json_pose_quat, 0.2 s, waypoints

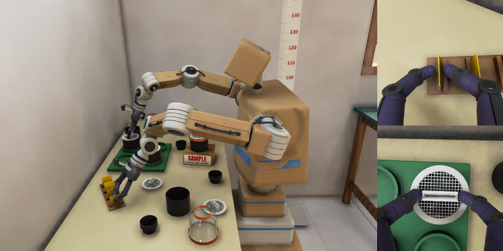R 636 -231 871, 40 -1 -92, -2 -100 0, 49, tips 0 -33 146, 0 33 146. L 591 210 803, 56 32 -77, 50 -87 1, 10, tips 0 13 146, 0 -13 146. Base. Camera 242 1063 1431, 6 -93 -37, -100 -5 -4
{"right": {"position": [0.636, -0.231, 0.871], "rotation": [0.004, 0.979, -0.011, 0.203], "gripper": 0.049, "thumb": [0.000, -0.033, 0.146], "index": [0.000, 0.033, 0.146]}, "left": {"position": [0.591, 0.210, 0.803], "rotation": [0.085, -0.908, -0.244, -0.330], "gripper": 0.010, "thumb": [0.000, 0.013, 0.146], "index": [0.000, -0.013, 0.146]}, "base": [0.000, 0.000, 0.000]}

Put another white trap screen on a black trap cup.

{"right": {"position": [0.631, -0.233, 0.888], "rotation": [0.003, 0.980, -0.011, 0.198], "gripper": 0.068, "thumb": [0.000, -0.042, 0.146], "index": [0.000, 0.042, 0.146]}, "left": {"rotation": [0.085, -0.908, -0.244, -0.331], "gripper": 0.003, "thumb": [0.000, 0.008, 0.146], "index": [0.000, -0.009, 0.146]}}
